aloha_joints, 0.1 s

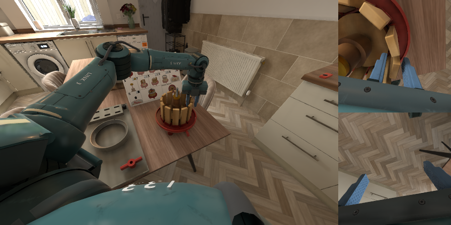R joints -1 118 25 114 -55 98 -147, 327 -352 342, 0 0 -100, 0 100 0, 110. L joints 99 21 -107 68 -76 81 65, 568 131 139, -1 0 -100, 36 -93 0, 30. Torso joints 333. Base. Head 26 43. Camera 104 36 506, 66 32 -68, 43 -90 0
[1.733, 0.373, -1.868, 1.184, -1.330, 1.414, 1.142, 0.27, -0.013, 2.053, 0.428, 1.994, -0.959, 1.705, -2.566, 1.00, 0.333, 0.000, 0.000, 0.000, 0.449, 0.751]

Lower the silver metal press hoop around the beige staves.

[1.744, 0.374, -1.863, 1.184, -1.324, 1.426, 1.141, 0.27, -0.012, 2.053, 0.428, 1.995, -0.959, 1.705, -2.565, 1.00, 0.333, 0.000, 0.000, 0.000, 0.447, 0.750]
